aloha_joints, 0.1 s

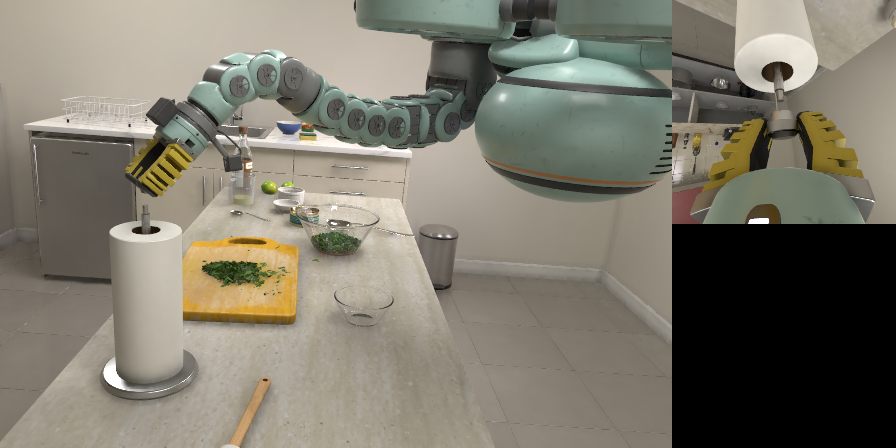R joints -82 29 0 8 0 -25 0, 325 636 312, 8 68 -73, -99 12 0, 29. Torso joints 734. Camera -409 993 504, 67 -68 -29, -70 -71 7
[-1.432, 0.510, -0.009, 0.137, -0.001, -0.440, -0.004, 0.34, 0.734]

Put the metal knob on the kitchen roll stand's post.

[-1.433, 0.512, -0.008, 0.119, -0.006, -0.415, 0.006, 0.03, 0.734]
